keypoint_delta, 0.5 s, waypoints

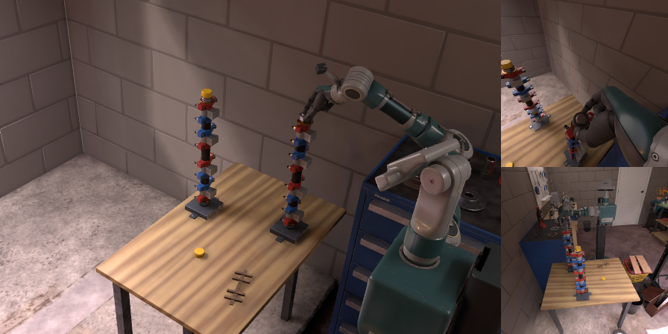R 219 787 1442, -50 87 2, 2 -1 100, 18, tips 16 23 124, 16 68 125, 7 45 63, -10 43 56, -22 42 51. Base. Camera 1248, 4 57 82, 100 -6 0

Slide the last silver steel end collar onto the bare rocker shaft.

R500512501501499494501499503t500499500i500501500m500500501r500499500l500500500 B500500500
